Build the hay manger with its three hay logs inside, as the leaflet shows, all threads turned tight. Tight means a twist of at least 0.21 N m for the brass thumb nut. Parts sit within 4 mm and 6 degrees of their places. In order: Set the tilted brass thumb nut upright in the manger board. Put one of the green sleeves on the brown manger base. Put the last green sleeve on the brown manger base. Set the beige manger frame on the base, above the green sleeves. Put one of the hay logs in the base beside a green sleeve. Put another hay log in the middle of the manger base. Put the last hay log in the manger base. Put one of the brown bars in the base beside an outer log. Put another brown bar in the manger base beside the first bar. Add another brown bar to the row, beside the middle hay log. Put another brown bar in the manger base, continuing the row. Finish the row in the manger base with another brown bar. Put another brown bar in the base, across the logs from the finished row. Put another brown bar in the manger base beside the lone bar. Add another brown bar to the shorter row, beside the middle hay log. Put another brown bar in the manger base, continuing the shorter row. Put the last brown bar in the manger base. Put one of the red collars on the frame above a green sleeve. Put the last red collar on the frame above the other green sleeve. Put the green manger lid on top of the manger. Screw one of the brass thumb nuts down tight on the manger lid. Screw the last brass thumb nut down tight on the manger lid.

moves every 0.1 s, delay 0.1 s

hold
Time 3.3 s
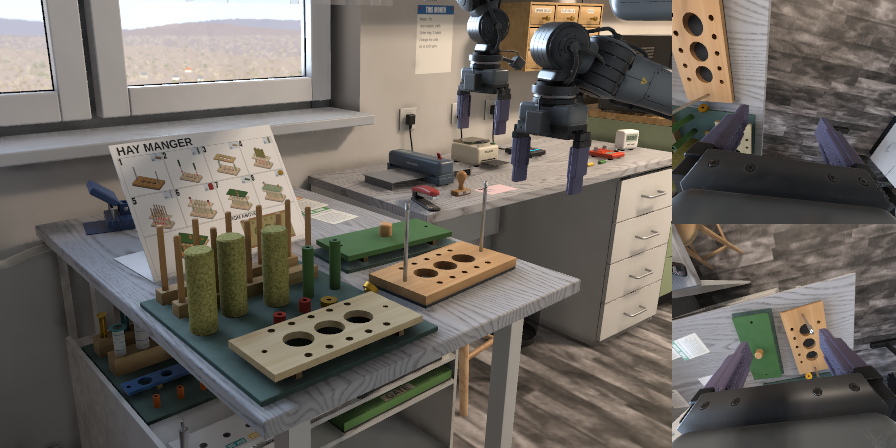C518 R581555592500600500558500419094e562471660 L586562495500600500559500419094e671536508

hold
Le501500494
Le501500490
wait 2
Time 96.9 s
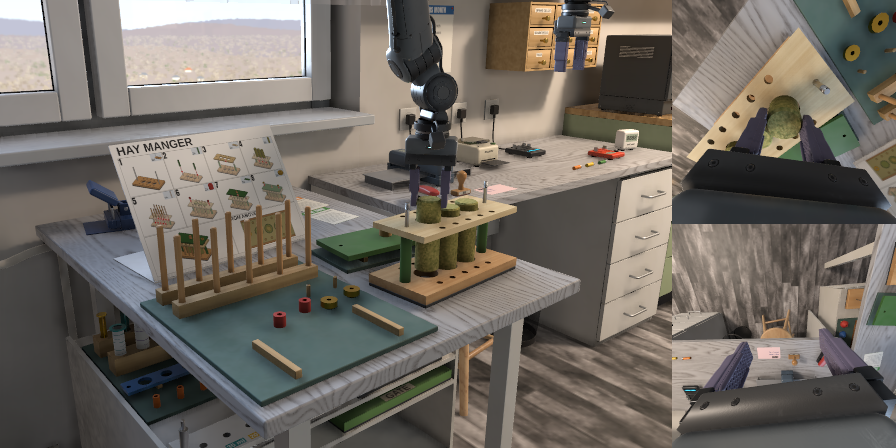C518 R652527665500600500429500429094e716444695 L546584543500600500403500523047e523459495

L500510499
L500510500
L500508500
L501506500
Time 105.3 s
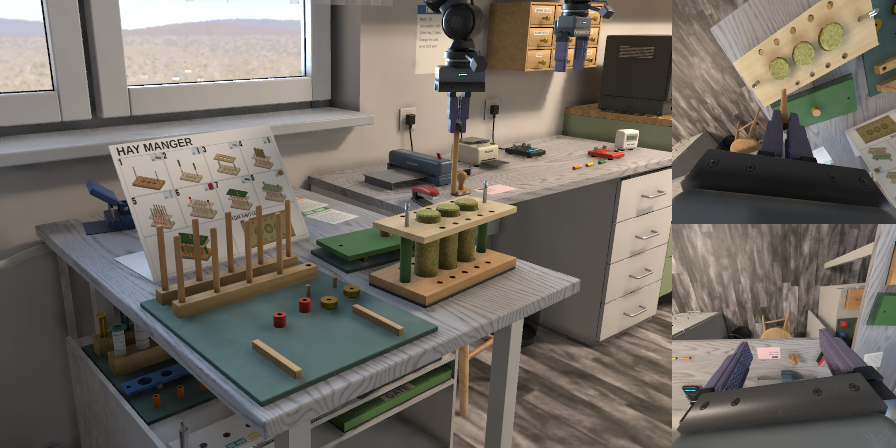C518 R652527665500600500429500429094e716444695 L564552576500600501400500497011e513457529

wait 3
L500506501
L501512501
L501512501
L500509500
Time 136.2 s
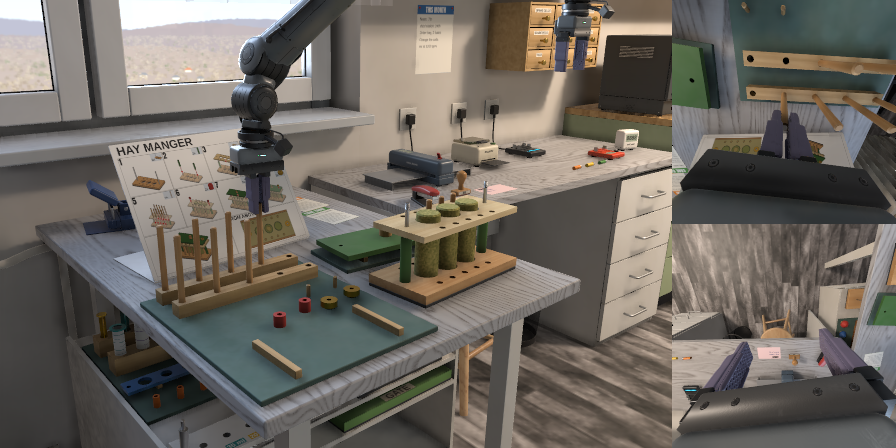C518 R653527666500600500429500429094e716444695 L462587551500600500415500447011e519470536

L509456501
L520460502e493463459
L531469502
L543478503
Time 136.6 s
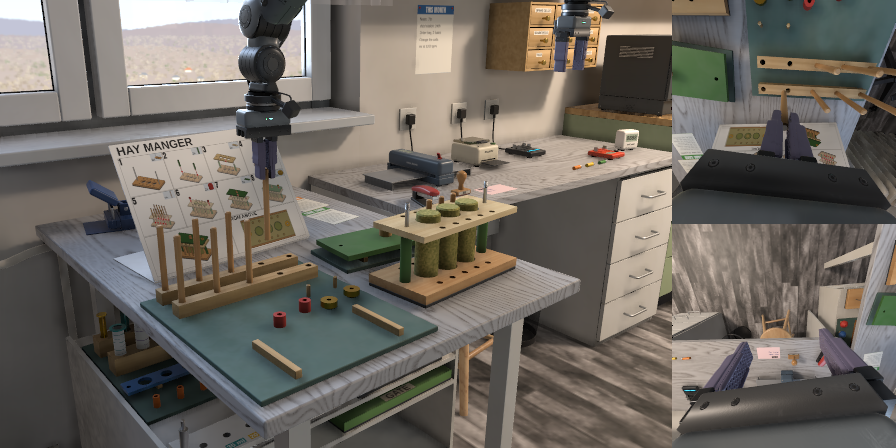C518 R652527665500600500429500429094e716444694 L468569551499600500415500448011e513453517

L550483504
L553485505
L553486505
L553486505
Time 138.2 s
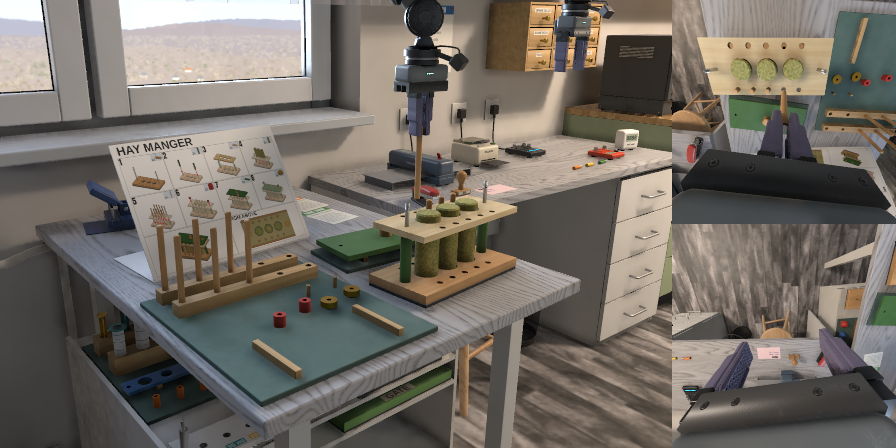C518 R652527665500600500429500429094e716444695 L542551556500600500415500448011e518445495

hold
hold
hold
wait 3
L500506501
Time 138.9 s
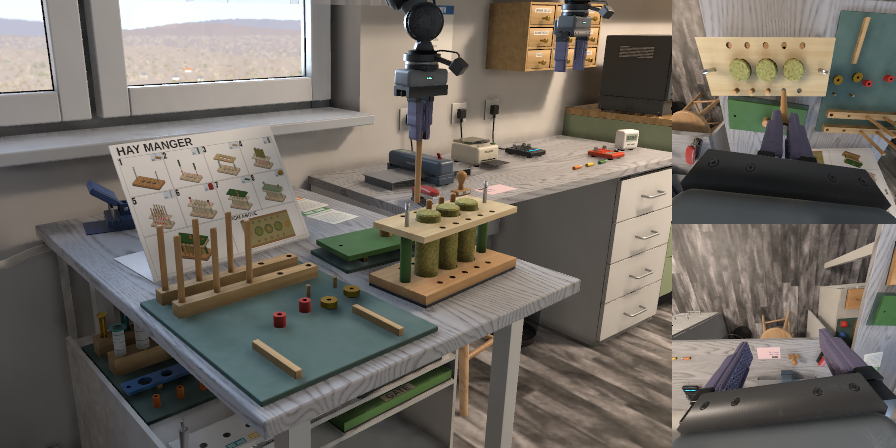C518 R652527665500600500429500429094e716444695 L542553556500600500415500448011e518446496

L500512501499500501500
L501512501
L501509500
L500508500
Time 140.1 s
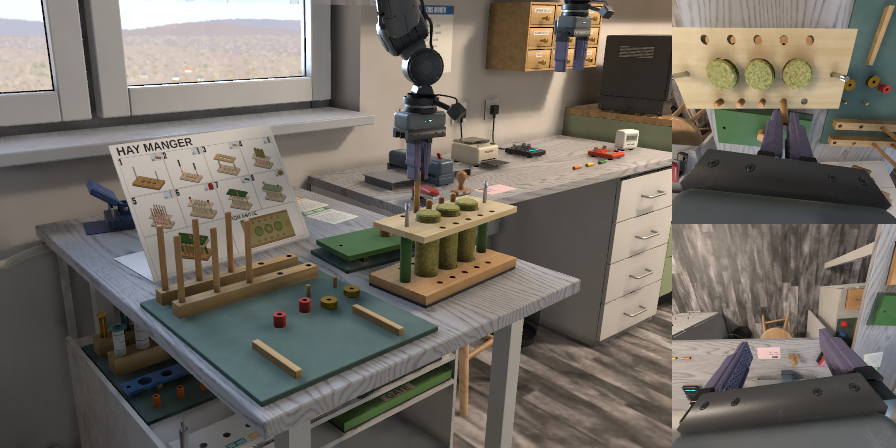C518 R652527665500600500429500429094e716444695 L542575556499600499415499448011e517456504

L500521500
L500514500
L501511500
L500510500
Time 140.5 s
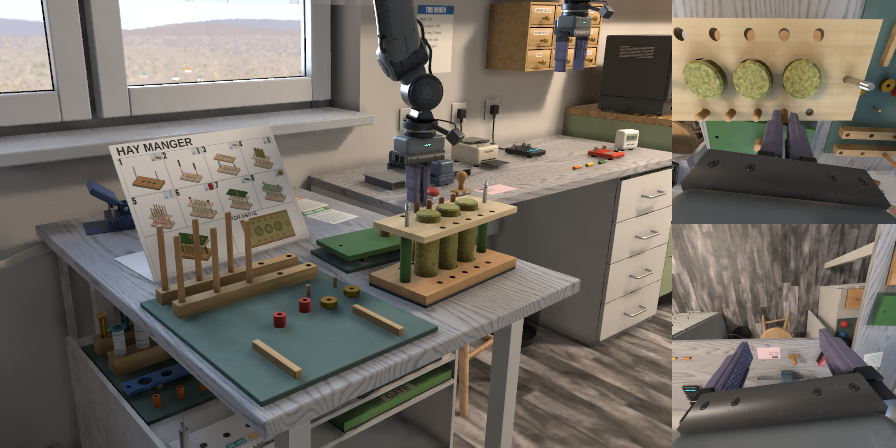C518 R652527665500600500429500429094e716444695 L542585556499600499415499448011e518462508

L500510500
L500509500e500503506
L500507500
hold
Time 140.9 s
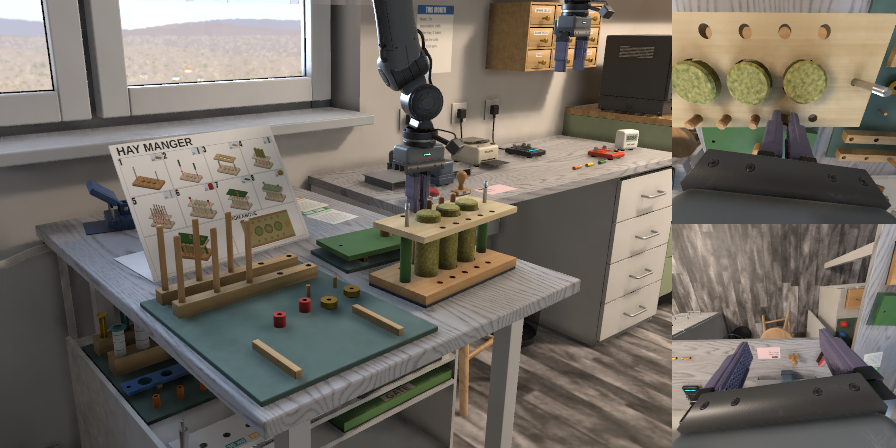C518 R652527665500600500429500429094e716444695 L542590556499600499415499448011e519464510

hold
hold
L500501500500500500510
hold
hold
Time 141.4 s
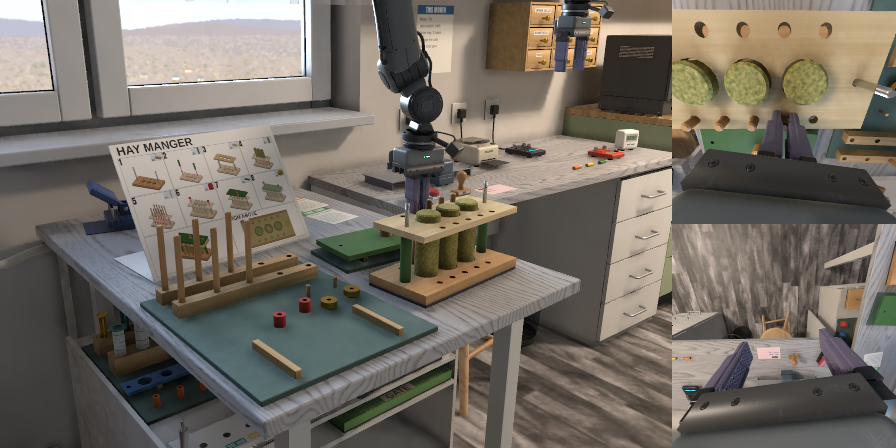C518 R652527665500600500429500429094e716444695 L542590556499600500415499448011e519464510

hold
hold
hold
L501489500
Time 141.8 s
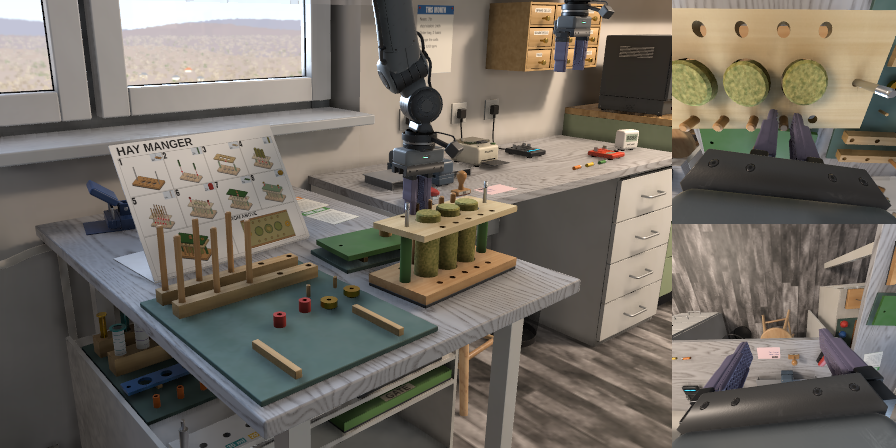C518 R652527665500600500429500429094e716444695 L542590556499600499415499448021e519464511

L499479500
L491477497
L483480494500500500509
L472486489500499500500
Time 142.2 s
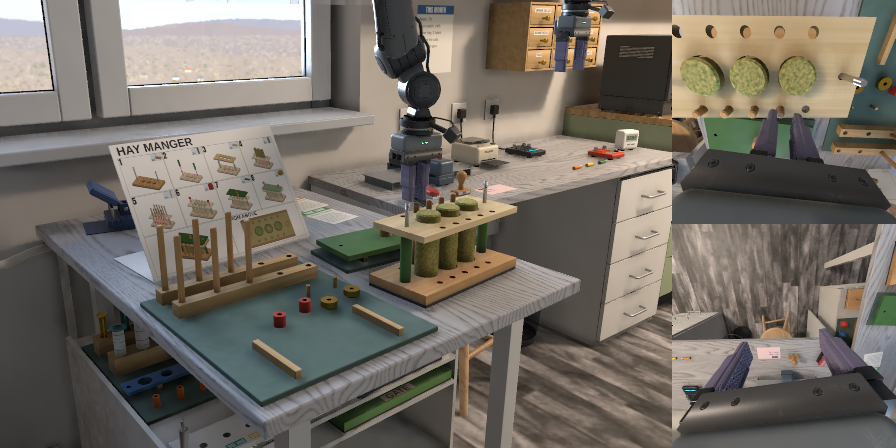C518 R652527665500600500429500429094e716444695 L540583556499600500415499448021e518460507

L461492484500497500500
L454496482500497499500
L451497481500498499500e500487490
L450497481500498500500e499488494
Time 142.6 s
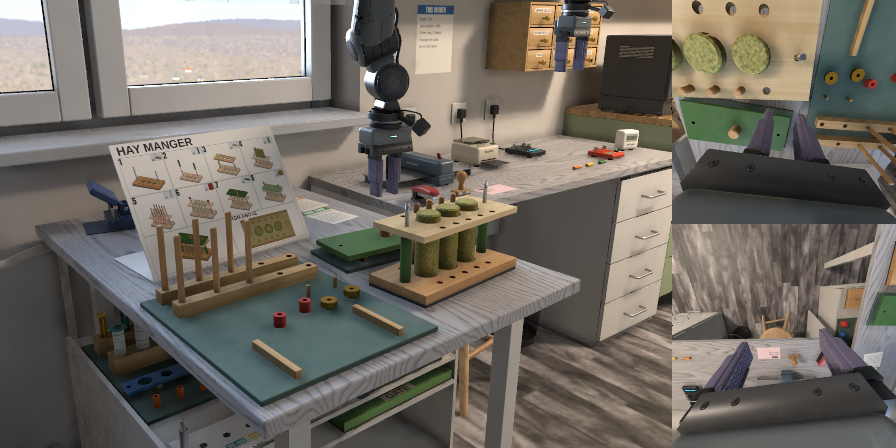C518 R652527665500600500429500429094e716444694 L522579549500600500417500445030e519454500

L450497481500498500500
L450497481500498500500
L449497481500497500500
L450497480500497500500
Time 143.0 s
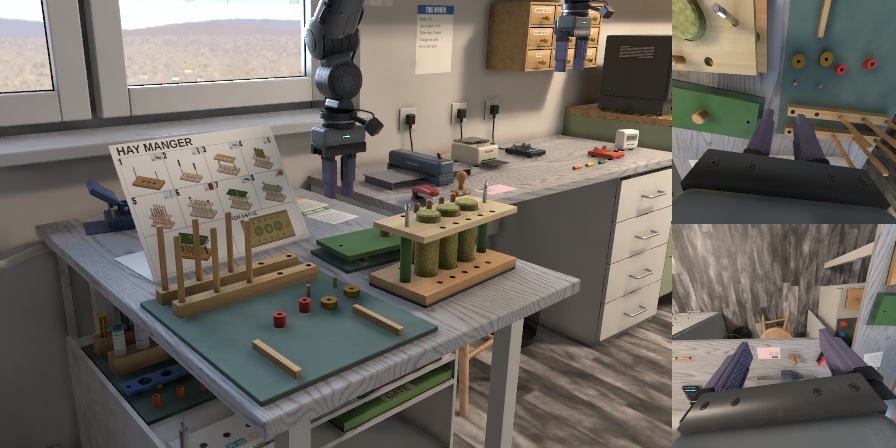C518 R652527665500600500429500429094e716444695 L499578541500600500419500442030e518450498

L451497480500498500500
L450497481500498501500
L451497482500498501500
L456497483500498500500e493506521
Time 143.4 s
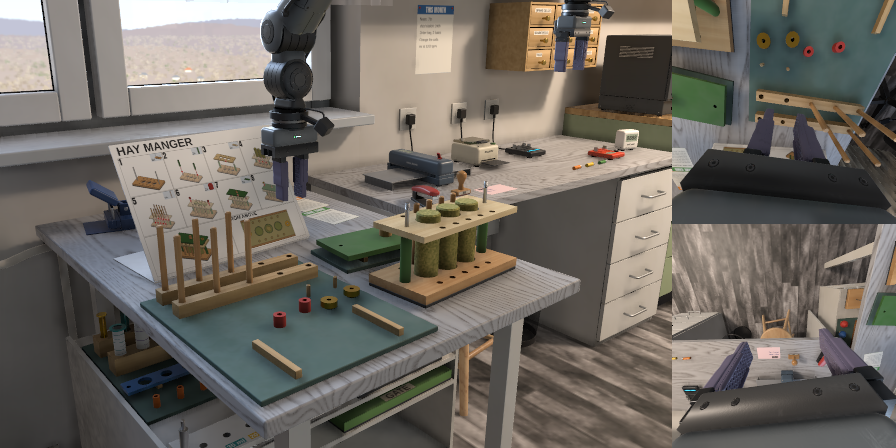C518 R652527665500600500429500429094e716444695 L477576532500600500421500439030e517451501

L462498485500498500500
L470501489
L480507491499499500500
L489511495
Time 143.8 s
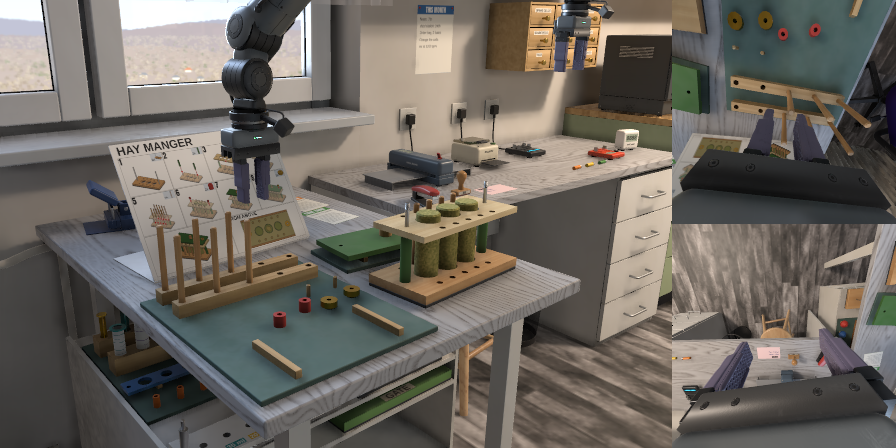C518 R652527665500600500429500429094e716444695 L462576527501600500422501437030e515455510

L495512499
L499508499500500501500
hold
hold
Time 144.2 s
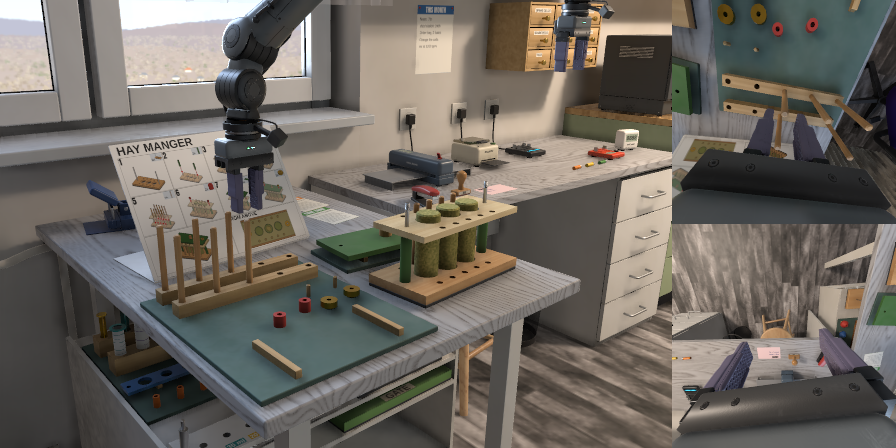C518 R652527666500600500429500429094e716444695 L460580526500600500422500437030e516460516

hold
hold
L499507500
L499514500
L500517501
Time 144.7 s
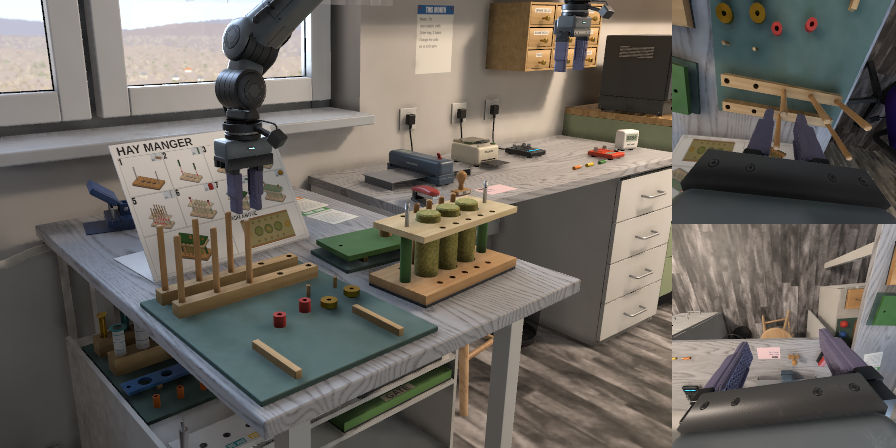C518 R652527665500600500429500429094e716444695 L460580526500600500422500437030e516461516

L500517500
L500514499
L500510499
L499505499
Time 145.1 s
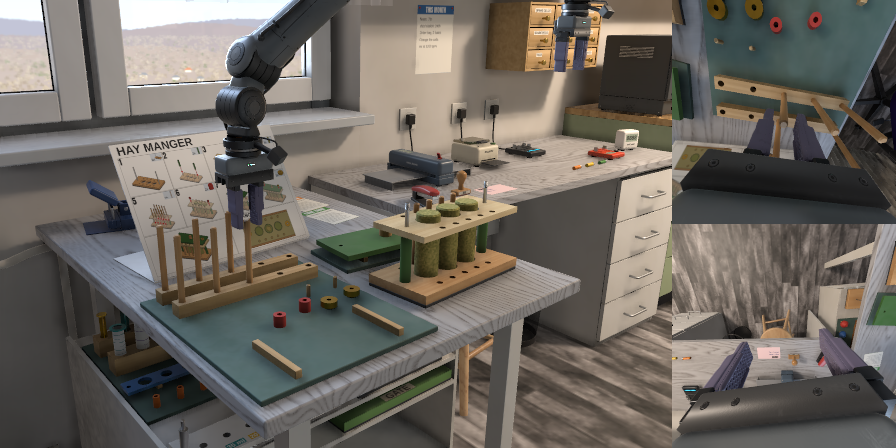C518 R652527665500600500429500429094e716444695 L460588526500600500422500437030e519469523

hold
hold
L500500500500500500470
hold
hold
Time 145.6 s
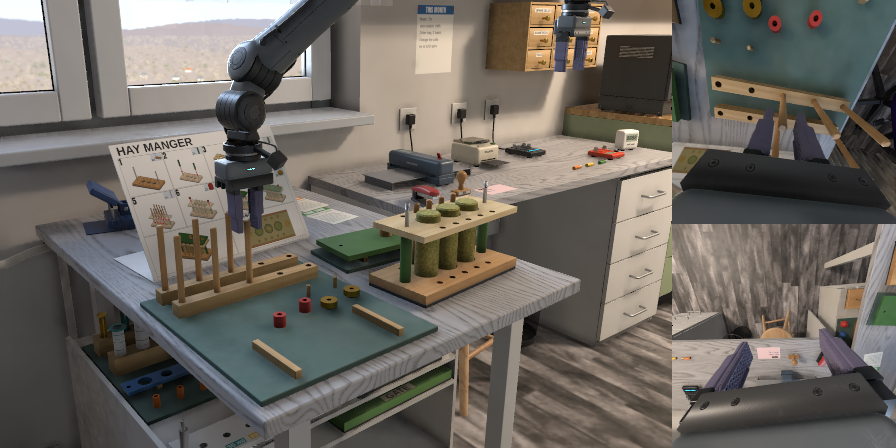C518 R652527665500600500429500429094e716444695 L459589526500600500422500437030e520471525

hold
hold
hold
hold
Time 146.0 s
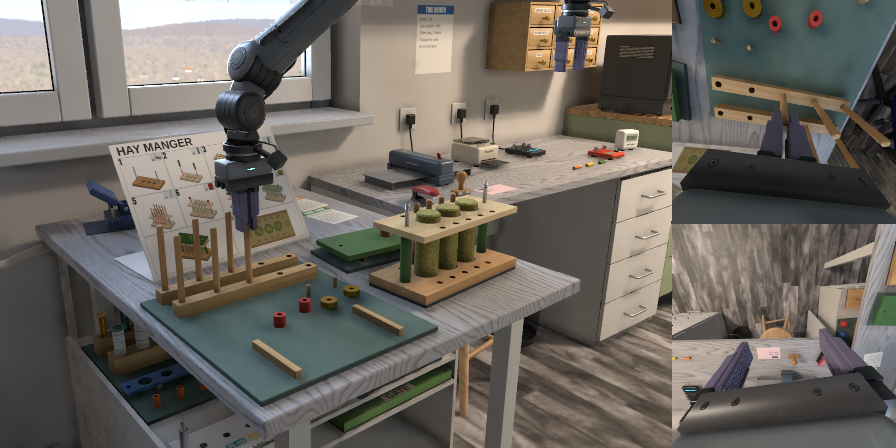C518 R652527665500600500429500429094e716444695 L459589526500600500422500437011e520471525

hold
L500490500
L501477500
L502463500
L508456503
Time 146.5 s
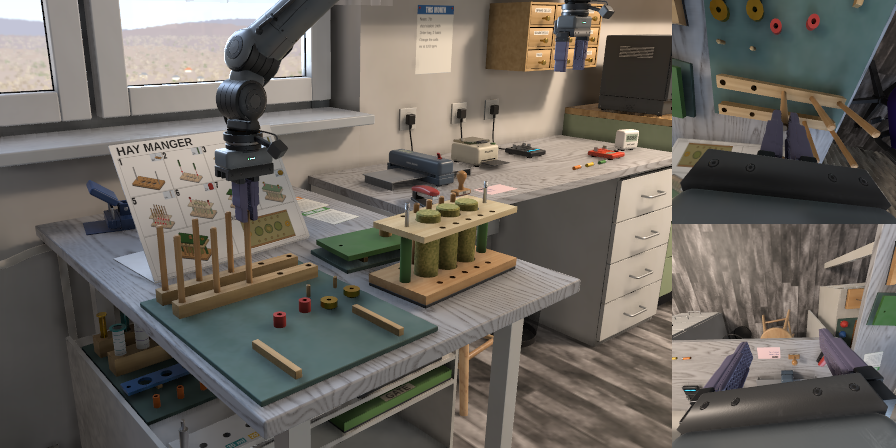C518 R652527665500600500429500429094e716444695 L460583526500600500422500437011e517465519

L518460506e498460462
L528468509
L539476513
L546482515
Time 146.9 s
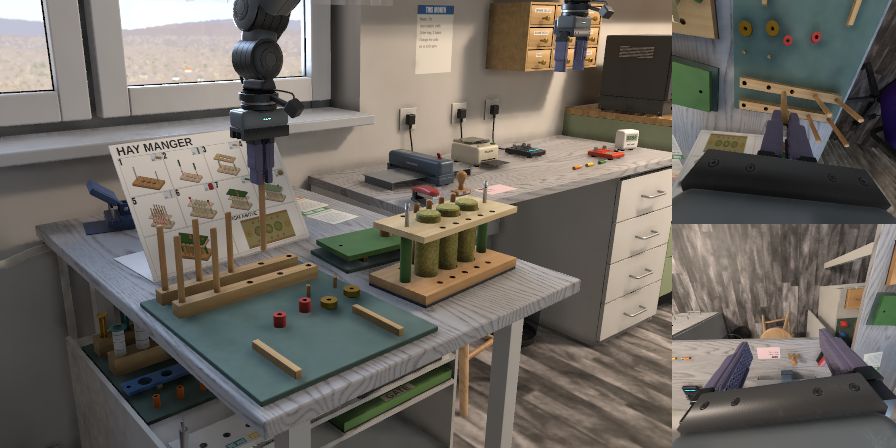C518 R652527665500600500429500429094e716444694 L469566529499600500422500437011e516448502

L549485516
L550485517
L550485516
L549485516
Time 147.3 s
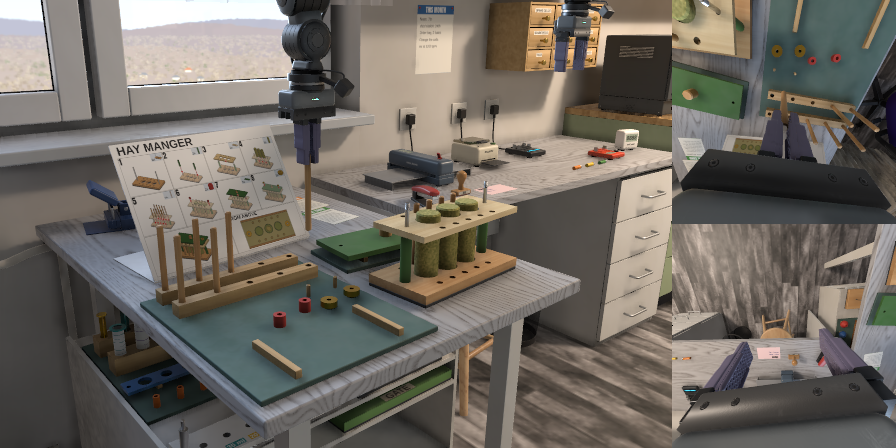C518 R652527665500600500429500429094e716444694 L491559536499600500422500437011e521442489

L549485516
L549486517
L549487517
L548487516
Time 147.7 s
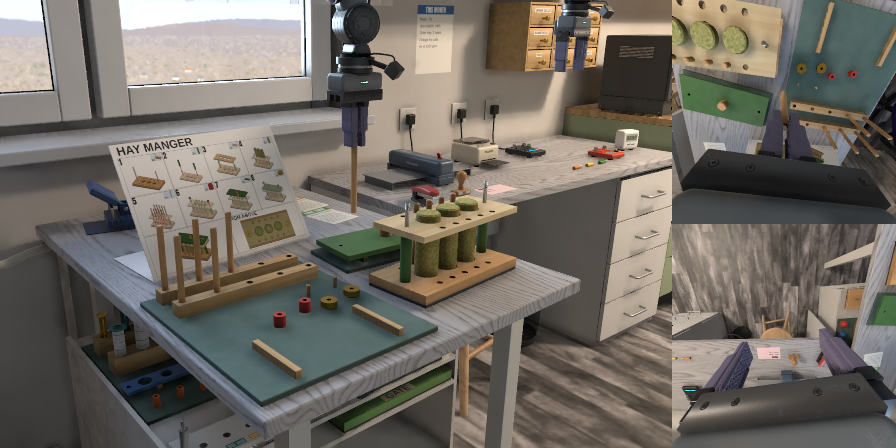C518 R652527665500600500429500429094e716444695 L512553542500600500422500437011e524439484

L544489514
L538492513
L528499510e494503510
L519505506e494503511
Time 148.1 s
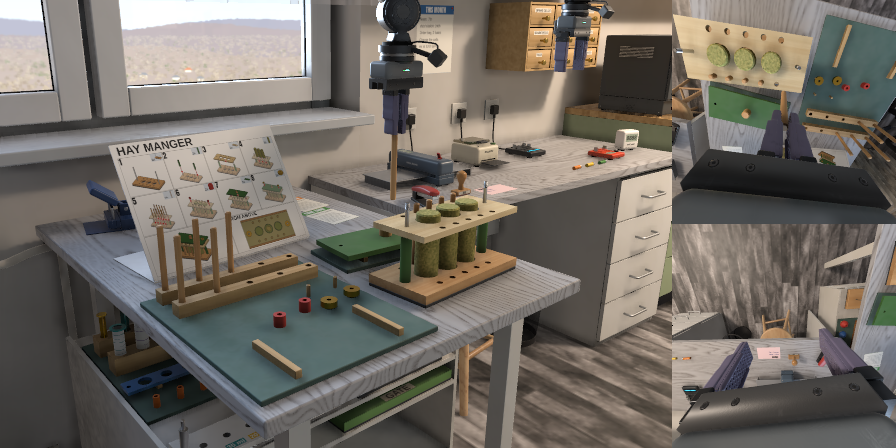C518 R652527665500600500429500429094e716444695 L529548548500600500422500437011e523440485

L510509503
L504511501
L501508500
hold
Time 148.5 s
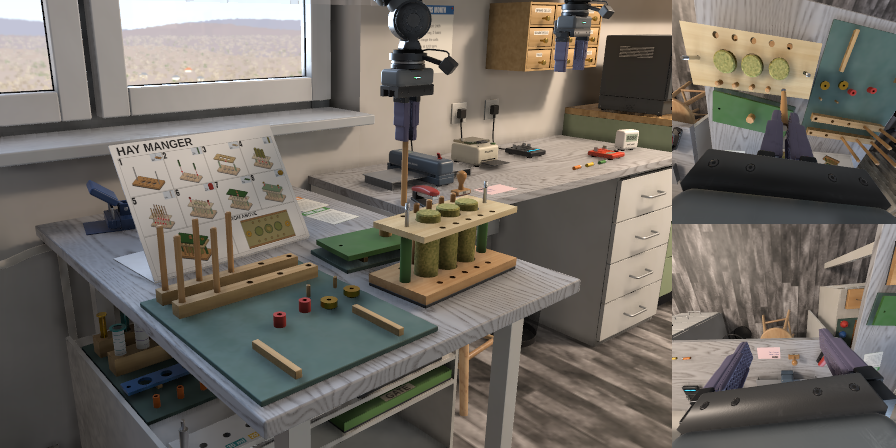C518 R652527665500600500429500429094e716444695 L535552549500600500422500437011e521442488

hold
hold
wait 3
L500506500
L500512500
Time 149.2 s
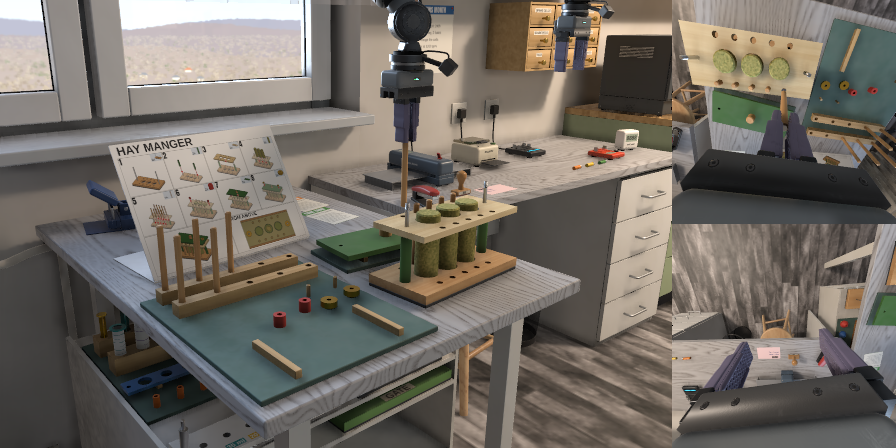C518 R652527665500600500429500429094e716444695 L535553549500600500422500437011e521442489

L500512500
L500509501
L500507500
L500508500
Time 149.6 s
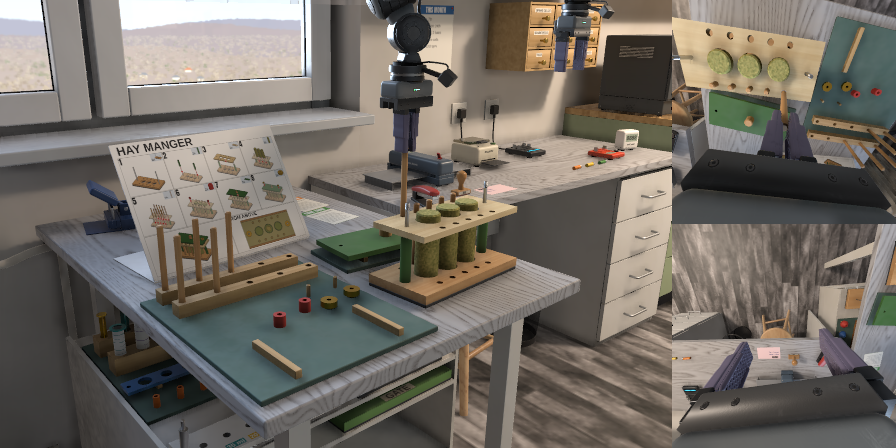C518 R652527665500600500429500429094e716444695 L535558549500600500422500437011e521444490

L500512500499500500500
L500519500
L501528500
L500534500
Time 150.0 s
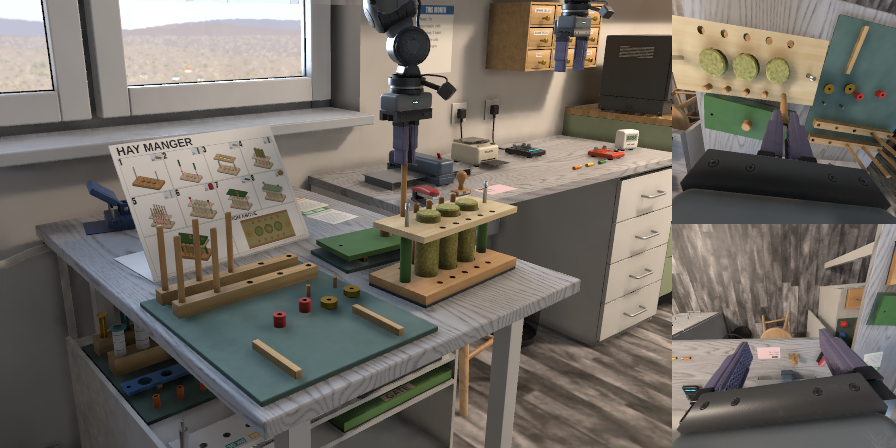C518 R652527666500600500429500429094e716444695 L534565549500600499422500437011e520447493

L500536500
L500535500e497516516
L500528500
L500520500
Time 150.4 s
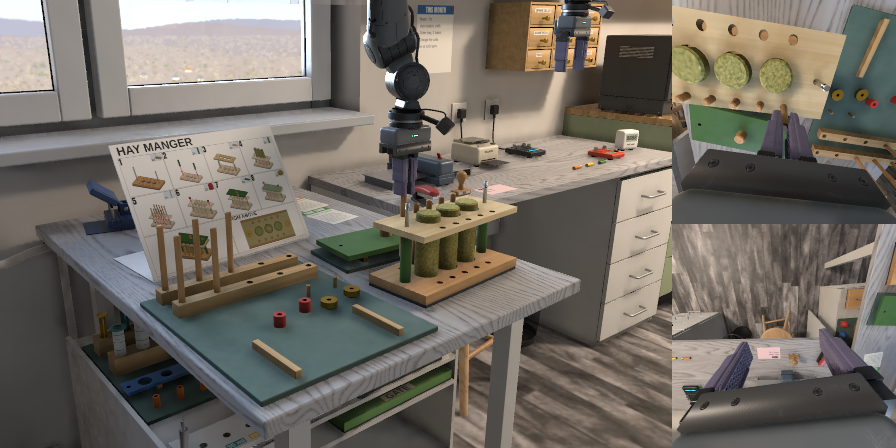C518 R652527665500600500429500429094e716444695 L535579549500600499422500437011e518454500

L500514499
L500511500
L500510500
L500511500
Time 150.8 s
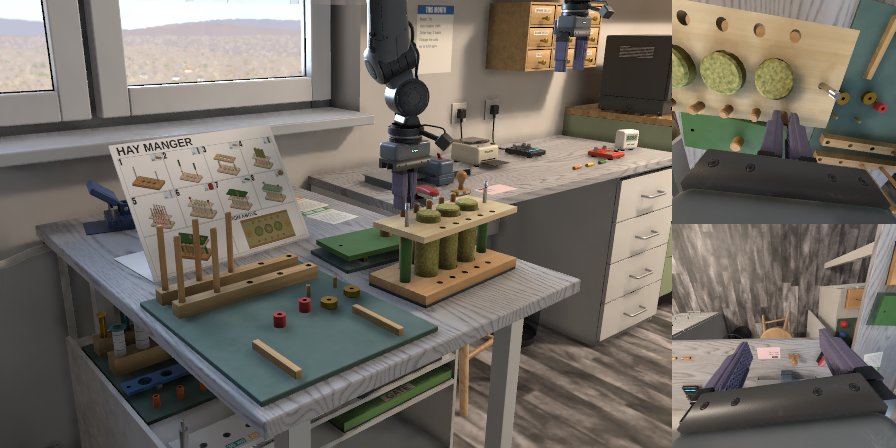C518 R652527665500600500429500429094e716444695 L535587549500600499422500437011e519458503

L500509500
L500507500
hold
hold
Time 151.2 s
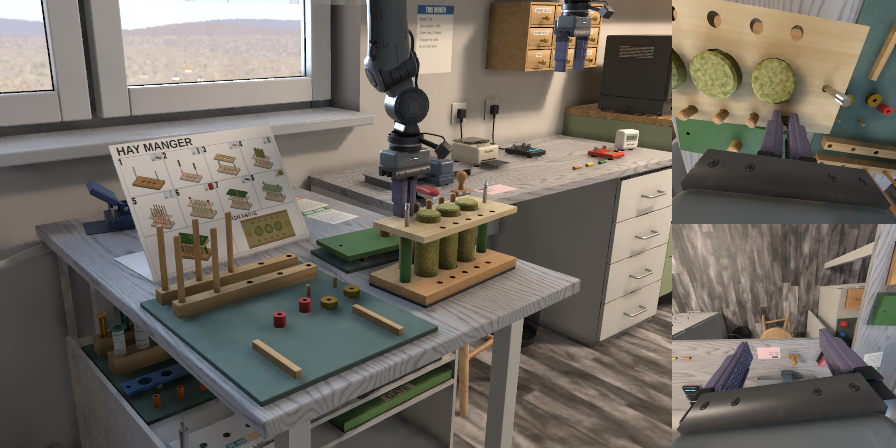C518 R652527665500600500429500429094e716444695 L535590549500600499422500437011e519461505

hold
L500500500
hold
hold
hold
L500500500500500500510
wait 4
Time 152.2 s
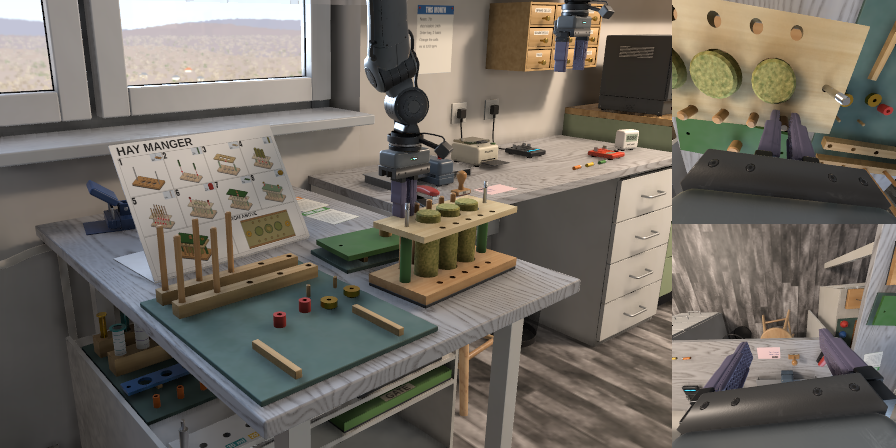C518 R652527665500600500429500429094e716444695 L535590549500600499422500437014e519461505

hold
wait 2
L500491500
L499480500
L492471499
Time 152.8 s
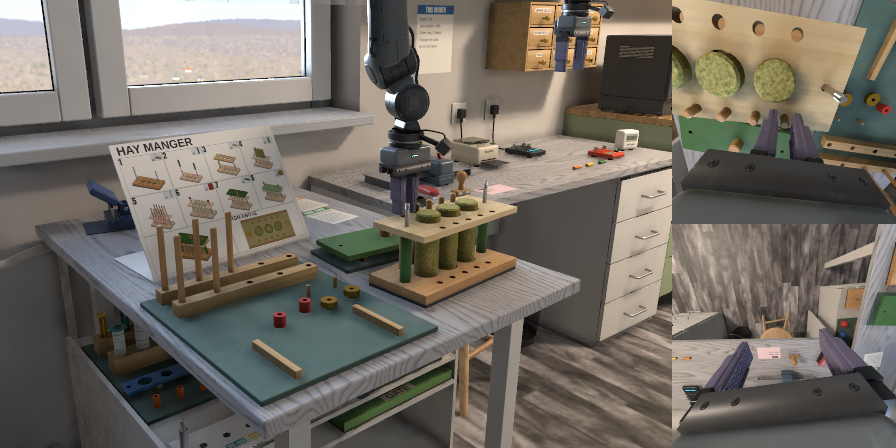C518 R652527666500600500429500429094e716444695 L535587549500600499422500437021e519460504

L485466498
L475469497500498500500
L466476495500496500509
L458482495500495500500
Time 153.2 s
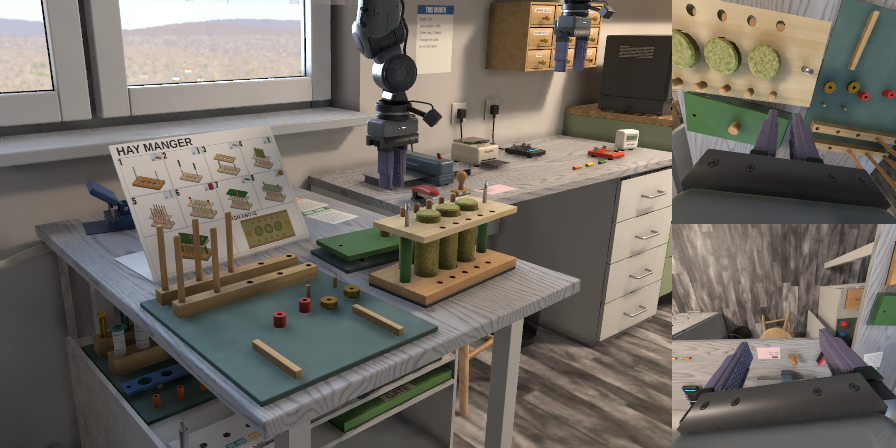C518 R652527665500600500429500429094e716444694 L526574548500600500424500435021e519451497

L453486494500495500500
L451488494500496500500
L451488493500496500500e497491502
L451487493500496500500
